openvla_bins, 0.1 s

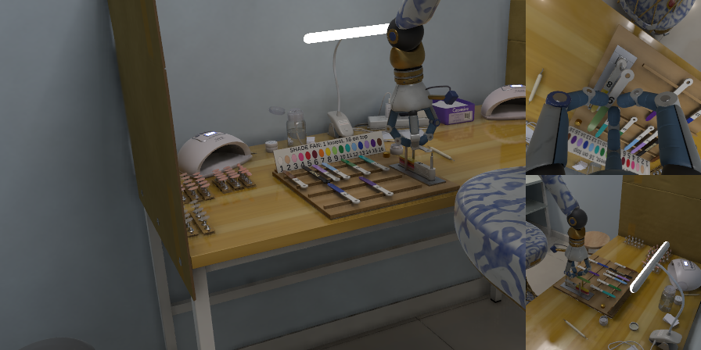R 335 -62 1294, 17 92 36, -92 28 -28, 13, tips 0 -16 133, 12 8 132, -11 8 132. Base. Camera 477, -8 -94 -33

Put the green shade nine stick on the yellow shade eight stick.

130 128 128 127 127 130 17 128 128 128 128 128 128 128 128 128 128 128 128
